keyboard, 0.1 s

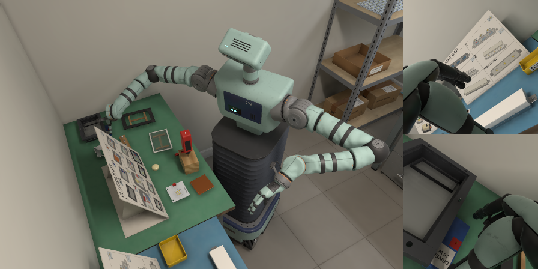R -555 1131 1196, -22 97 -9, -34 1 94, 61, tips 13 -10 103, 13 89 104, 5 37 63. L 167 979 584, -36 88 -30, 67 47 57, 81, tips 13 10 103, 18 -89 104, 3 -89 105. Base. Camera 1165, -3 71 70, 100 4 0

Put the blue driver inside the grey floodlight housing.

R> a2 f3 x1
